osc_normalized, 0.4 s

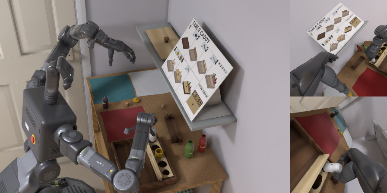R 485 -253 109, 41 -12 -91, 26 97 -1, 17, tips 15 24 124, 15 66 125, 7 46 63, -10 42 56, -22 42 51. L 450 -11 392, 21 -16 -97, -77 58 -26, 96, tips 15 12 123, 21 -106 124, 4 -106 125, -13 -107 122, -28 -104 102. Base. Camera -270 -1378 1468, 41 65 -64, 86 -52 2

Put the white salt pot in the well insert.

[0.003, -0.002, -0.052, 0.000, 0.000, 0.000, 0.96, 0.000, 0.000, 0.000, 0.000, 0.000, 0.000, 0.000, 0.000, 0.000, 0.000, 0.000, 0.000, 0.000, 0.000, 0.000, 0.000, 0.000, 0.000, 0.000, 0.000, 0.000, -1.00, 0.000, 0.000, 0.000, 0.000, 0.000, 0.000, 0.000, 0.000, 0.000, 0.000, 0.000, 0.000, 0.000, 0.000, 0.000, 0.000, 0.000, 0.000]
